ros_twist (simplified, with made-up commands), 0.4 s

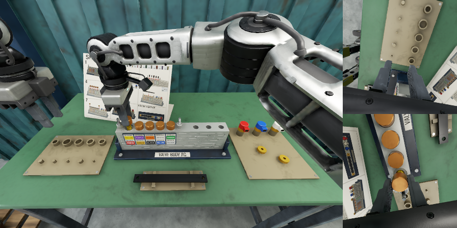R 465 90 151, 0 0 -100, -99 13 0, 28. L 436 275 201, 1 0 -100, 99 -12 1, 30. Base. Head -8 40. Camera 124 -11 441, 76 -10 -64, -13 -99 0

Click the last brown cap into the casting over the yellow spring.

right_twist: {linear: {x: -0.001, y: 0.000, z: -0.022}, angular: {x: 0.00, y: 0.00, z: 0.00}}
right_gripper: {position: 0.000}
left_twist: {linear: {x: 0.000, y: 0.000, z: 0.000}, angular: {x: 0.00, y: 0.00, z: 0.00}}
left_gripper: {position: 0.030}
cmd_vel: {linear: {x: 0.000, y: 0.000}, angular: {z: 0.000}}
head: {pan: 0.00, tilt: 0.00}
